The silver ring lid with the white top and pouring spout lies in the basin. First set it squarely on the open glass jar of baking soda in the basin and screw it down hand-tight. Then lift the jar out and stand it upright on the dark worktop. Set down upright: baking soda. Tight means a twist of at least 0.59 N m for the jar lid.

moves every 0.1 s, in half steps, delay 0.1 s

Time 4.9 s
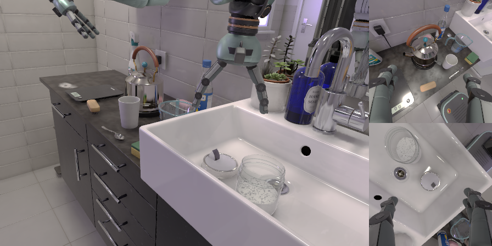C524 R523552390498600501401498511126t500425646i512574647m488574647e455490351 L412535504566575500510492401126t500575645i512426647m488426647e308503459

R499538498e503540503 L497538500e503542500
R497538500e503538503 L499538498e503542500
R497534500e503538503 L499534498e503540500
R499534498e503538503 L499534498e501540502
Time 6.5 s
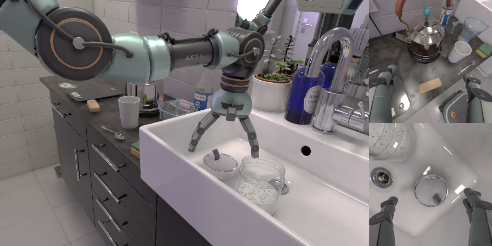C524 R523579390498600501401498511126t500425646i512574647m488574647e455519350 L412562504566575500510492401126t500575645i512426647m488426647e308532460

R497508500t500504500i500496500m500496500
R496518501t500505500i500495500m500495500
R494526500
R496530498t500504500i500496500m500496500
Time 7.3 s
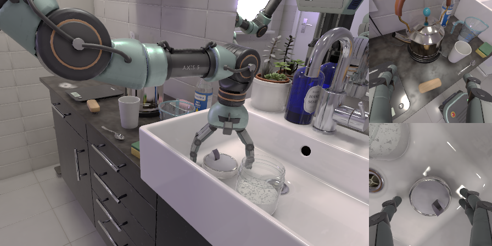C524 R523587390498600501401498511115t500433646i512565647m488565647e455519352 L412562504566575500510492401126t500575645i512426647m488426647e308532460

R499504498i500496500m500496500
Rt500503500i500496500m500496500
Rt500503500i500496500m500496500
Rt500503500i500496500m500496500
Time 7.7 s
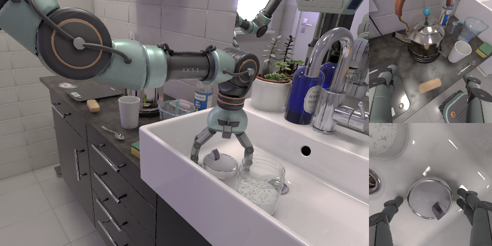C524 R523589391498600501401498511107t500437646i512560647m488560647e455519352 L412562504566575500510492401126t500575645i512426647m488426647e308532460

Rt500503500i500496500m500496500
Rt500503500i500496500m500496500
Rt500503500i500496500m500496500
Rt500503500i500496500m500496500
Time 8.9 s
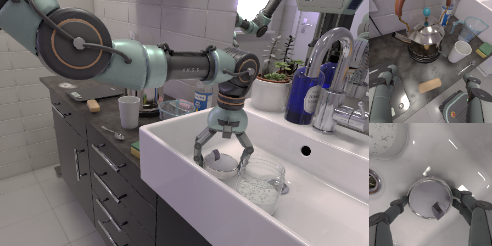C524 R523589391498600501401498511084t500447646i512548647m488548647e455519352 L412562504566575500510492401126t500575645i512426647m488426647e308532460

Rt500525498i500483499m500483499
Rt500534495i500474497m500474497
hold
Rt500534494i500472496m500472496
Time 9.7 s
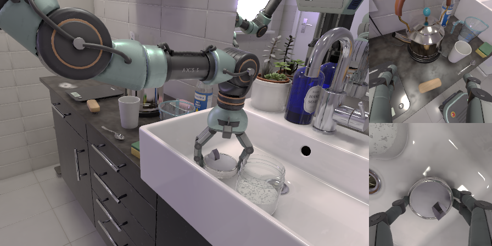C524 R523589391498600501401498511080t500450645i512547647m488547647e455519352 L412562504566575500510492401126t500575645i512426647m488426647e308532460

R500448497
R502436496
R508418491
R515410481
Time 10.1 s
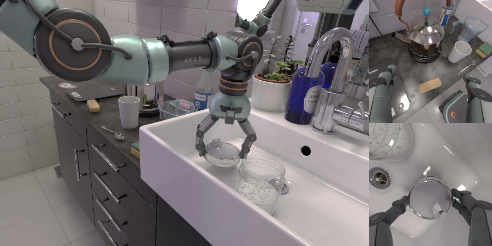C524 R523579390498600501401498511080t500450645i512547647m488547647e455519350 L412562504566575500510492401126t500575645i512426647m488426647e308532460

R528418468498498501500
R540428455
R543452449497500500500
R545470448497500500500
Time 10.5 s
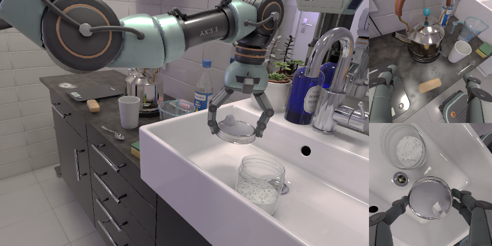C524 R529561384498600500401498510080t500450645i512547647m488547647e461514347 L412562504566575500510492401126t500575645i512426647m488426647e308532460

R536482456497500500500
R526488466 L497498500
R511494482
hold
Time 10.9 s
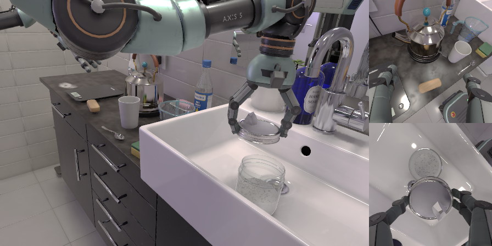C524 R537557375498600499401498510080t500450645i512547647m488547647e466508344 L412562504566575500510492401126t500575645i512426647m488426647e308532460

hold
R497498500
hold
R498500491
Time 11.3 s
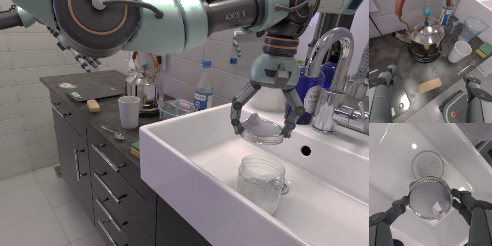C524 R538557374498600498401498510080t500450645i512547647m488547647e467508344 L412562504566575500510492401126t500575645i512426647m488426647e308532460

R497506479
R495510467
R494514457
R496518453
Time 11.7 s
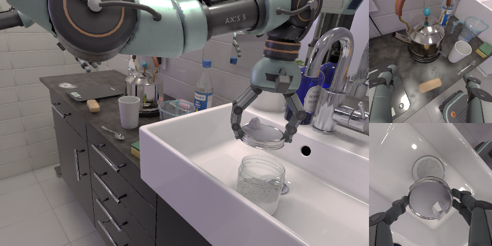C524 R538558370498600498401498510080t500450645i512547647m488547647e466509340 L412562504566575500510492401126t500575645i512426647m488426647e308532460

R496520456
R497518466499500498500
R496514477
R495512485
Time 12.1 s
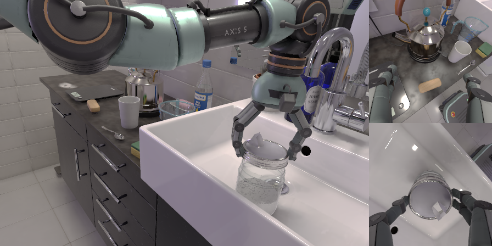C524 R538563361498600498401498510080t500450645i512547647m488547647e465510333 L412562504566575500510492401126t500575645i512426647m488426647e308532460

R498510494
R499512498
R497514500
R497514500
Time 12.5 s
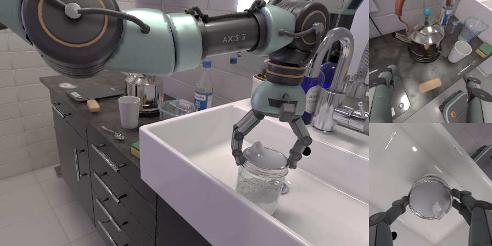C524 R538566359498600498401499510080t500450645i512547647m488547647e464511332 L412562504566575500510492401126t500575645i512426647m488426647e308532460

R496514498
R497510500
R497504500
hold
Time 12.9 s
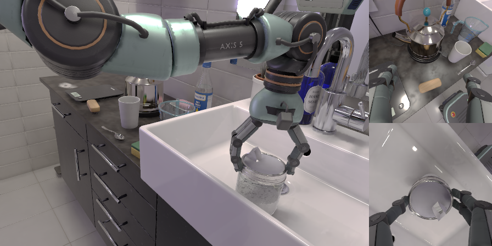C524 R537569359498600498401499510080t500450645i512547647m488547647e464512333 L412562504566575500510492401126t500575645i512426647m488426647e308532460

hold
R499506498500504500500
R499510498500508500500
R497514497500520500500
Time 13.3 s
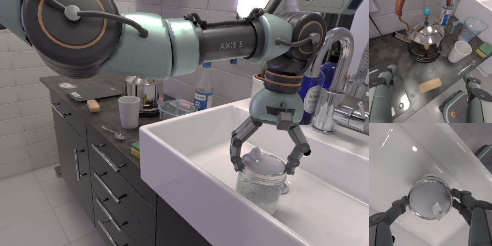C524 R537569359498600498401499511080t500450645i512547647m488547647e464512333 L411562504566575500510492401126t500575645i512426647m488426647e308532460

R497518497500538500500
R499518498499558498500
R497520497499572498500
R496520498500578500500
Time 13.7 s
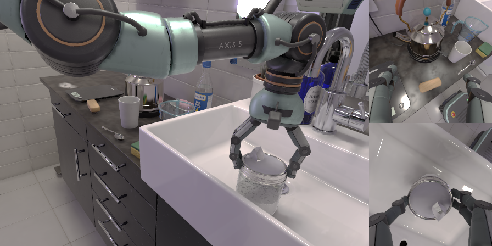C524 R537569359499600498407500537080t500450645i512546646m488547646e464511333 L411562504566575500510492401126t500575645i512426647m488426647e308532460

R496520498498580501500
R497520497497578500500
R496522495497580500500
R496522495499582498500
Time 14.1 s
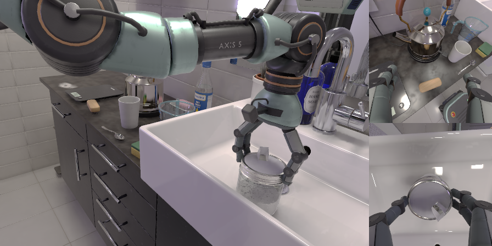C524 R537569360499600498442501581080t500449645i512546646m488546646e464511333 L411562504566575500510492401126t500575645i512426647m488426647e308532460

R496522495498580501500
R496522495498580501500
R496522495498582501500
R496522495498582501500
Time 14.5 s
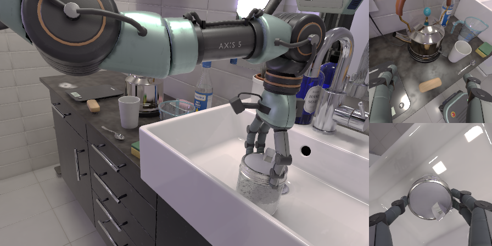C524 R538570360499600498497502600080t500449645i512546646m488546646e464511334 L411562504566575500510492401126t500575645i512426647m488426647e308532460

R495522494498580501500
R495522494500580500500
R495524494500580500500
R493522495498580501500
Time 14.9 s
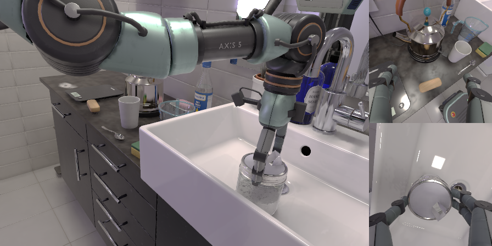C524 R538570360499600498554502584080t500449645i512546646m488546646e464511333 L411562504566575500510492401126t500575645i512426647m488426647e308532460

R495522497498580501500
R495522497498580501500
R493522495500580500500
R493524495499582498500
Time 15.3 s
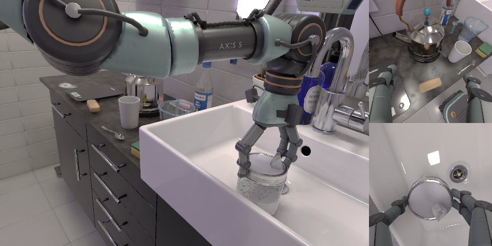C524 R538570360499600498592502540080t500450645i512546646m488546646e464511334 L411562504566575500510492401126t500575645i512426647m488426647e308532460

R493522495497580500500
R493522495498580501500
R495522497500580500500
R493522495500580500500
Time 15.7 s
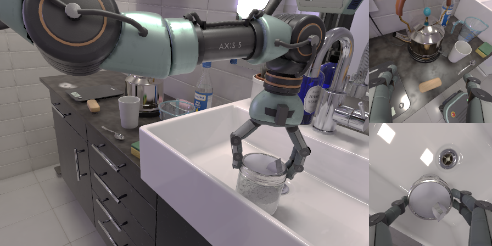C524 R538570360499600498598501481080t500450645i512546646m488547646e464511334 L411562504566575500510492401126t500575645i512426647m488426647e308532460

R493524495499582498500
R495522497497582500500
R495522497498578501500
R495524497498580501500
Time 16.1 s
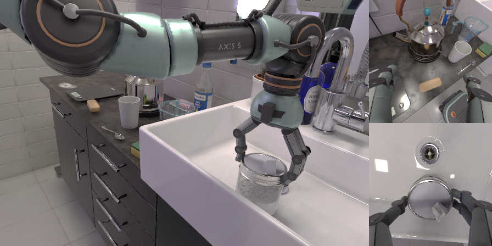C524 R538570360499600498571499430080t500450645i512546646m488547646e464511334 L411562504566575500510492401126t500575645i512426647m488426647e308532460

R495524497497582500500
R495522497497582500500
R495522497500578500500
R495522497500554500500
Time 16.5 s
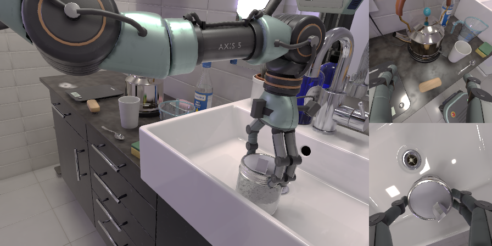C524 R538570360499600498520498402080t500450645i512546646m488547646e464511334 L411562504566575500510492401126t500575645i512426647m488426647e308532460

R495522497498522501500
hold
R502502499500496500500
hold
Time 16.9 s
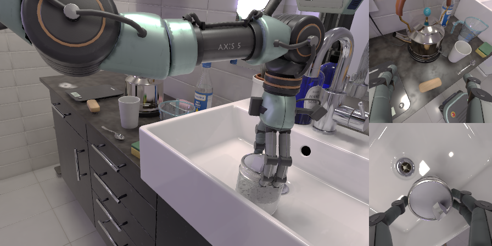C524 R538570360500600498497498400080t500450645i512546646m488547646e464511334 L411562504566575500510492401126t500575645i512426647m488426647e308532460

hold
hold
hold
hold
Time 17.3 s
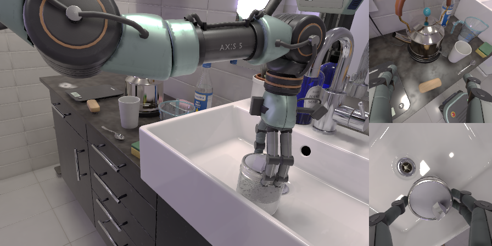C524 R538570360500600498499498400080t500450645i512546646m488547646e464512333 L412562504566575500510492401126t500575645i512426647m488426647e308532460

R497500497t500519499i500485499m500485499
R497498500t500502500i500499500m500499500
Rt500499500i500501500m500501500
R497500500500496500500t500498500i500502500m500502500
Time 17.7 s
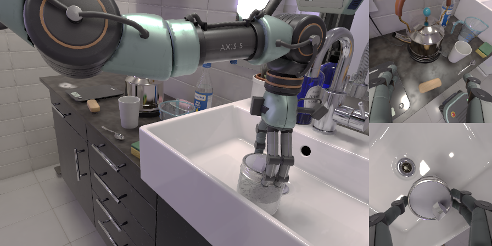C524 R538570360500600498499498400081t500449645i512547646m488547646e464512333 L412562504566575500510492401126t500575645i512426647m488426647e308532460

R496504498500482500500t500497500i500503500m500503500
R496510498501466502500t500494500i500507500m500507500
R497516500501450502500t500490500i500512500m500512500
R498518501501438502500t500493500i500510500m500509500
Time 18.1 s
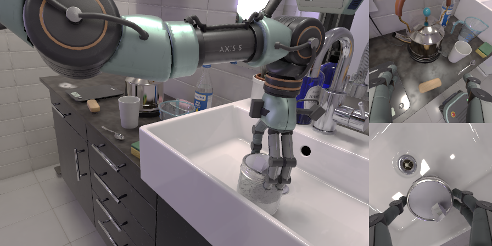C524 R538571360499600498512498401089t500445645i512551646m488551646e463512333 L412562504566575500510492401126t500575645i512426647m488426647e308532460

R496522501500432503500i500506500
R496526501501434502500t500500501i500501500
R496528501501454502500
R496530498500476500500
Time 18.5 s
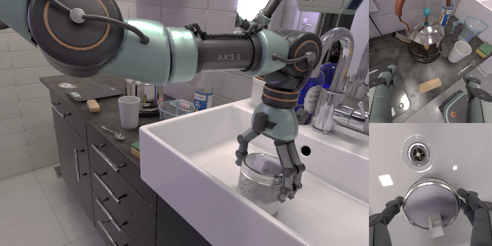C524 R538576360498600498557499418104t500438645i512560646m488560646e463512335 L412562504566575500510492401126t500575645i512426647m488426647e308532460

R496524498500490500500
R496520498
R496520498
R493520498500500500500
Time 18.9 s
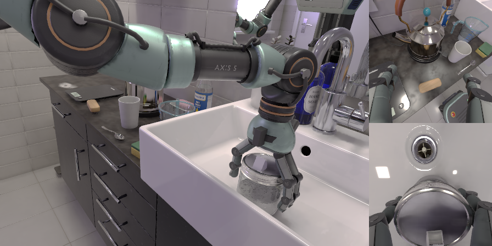C524 R537582360498600498566500425104t500439646i512560646m488560646e463512337 L412562504566575500510492401126t500575645i512426647m488426647e308532460

R489522499500500503500
R486530499
R486534499i500498501m500499501
R483538499t500501500
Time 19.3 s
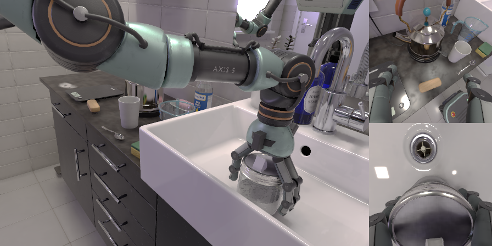C524 R537584360499600497566499425107t500438646i512562646m488562646e464511338 L411562504566575500510492401126t500575645i512426647m488426647e308532460

R483540499501502507500i500496502m500497502
Ri500495502m500495502
Ri500494502m500494502
R483538499502500506500t500503501
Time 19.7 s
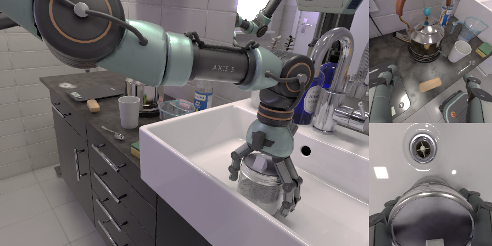C524 R538584360499600497566498425109t500438645i512564646m488564646e464511339 L411562504566575500510492401126t500575645i512426647m488426647e308532460

Rt500506501i500492502m500492502
hold
R482540497
R480550496
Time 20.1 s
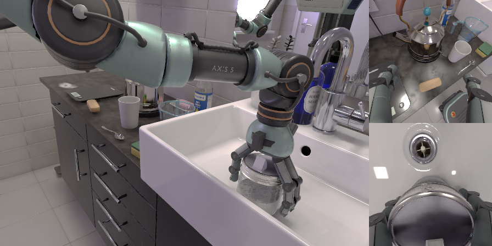C524 R538584360499600497566498425105t500441645i512563646m488563646e464511339 L411562504566575500510492401126t500575645i512426647m488426647e308532460

R478560496502502509500
R478562496501512510500
R478562496501524510500
R478562496502528509500
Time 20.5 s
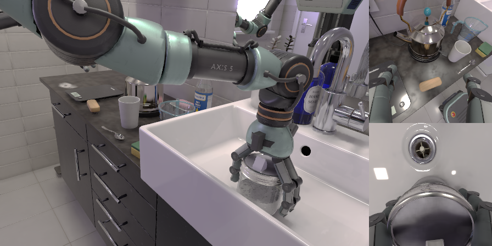C524 R538584360499600497564498423104t500441645i512562646m488562646e465510340 L410562504566575500510492401126t500575645i512426647m488426647e308532460

R478562496502530509500t500502501i500494502m500495502
R478562496501532510500t500501501i500495502
R478562496501534510500t500500501i500496501m500496501
R478562496502534509500
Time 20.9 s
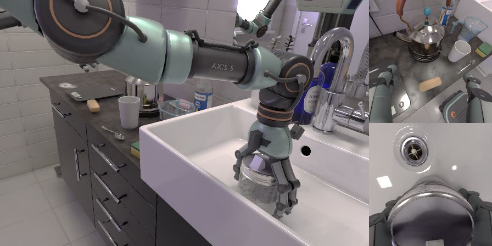C524 R538584360499600497548497412106t500440645i512563646m488563646e465510340 L410562504566575500510492401126t500575645i512426647m488426647e308532460

R478562496501534507500t500503501i500494502m500494502
R479560494501534507500
R479560494504532507500i500494502
R479560494504522507500t500505501i500493502m500492502
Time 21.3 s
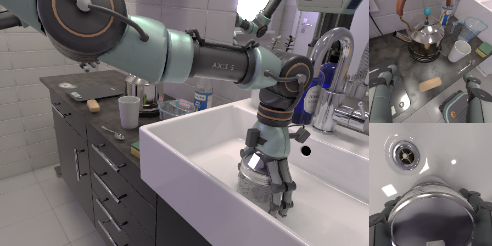C524 R538584360499600496529496404109t500439645i512564645m488565645e465509341 L410562504566575500510492401126t500575645i512426647m488426647e308532460

Rt500506501i500492502
hold
hold
hold
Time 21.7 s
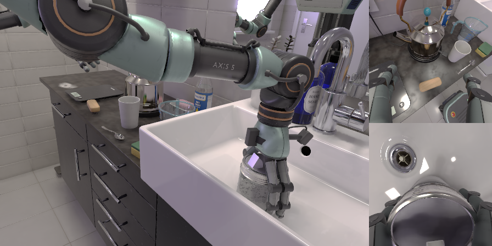C524 R538584360498600496522497403106t500440645i512563645m488563645e466509341 L410562504566575500510492401126t500575645i512426647m488426647e308532460

hold
Rt500503501
R480554496t500501500i500497501m500497501
R486538496503502503500t500501500i500499500m500499500
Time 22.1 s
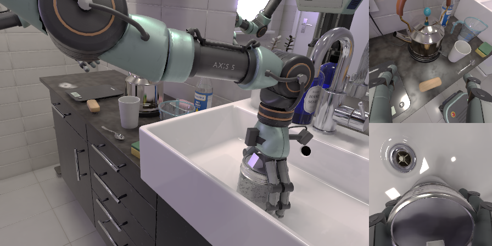C524 R538584360498600496522497403105t500441645i512563645m488563645e466509341 L410562504566575500510492401126t500575645i512426647m488426647e308532460

R490520498500496500500t500499500i500501500m500501500
R495498497500488497500t500499500i500501500m500501500
R496478498496472493500
R497462500491452484500
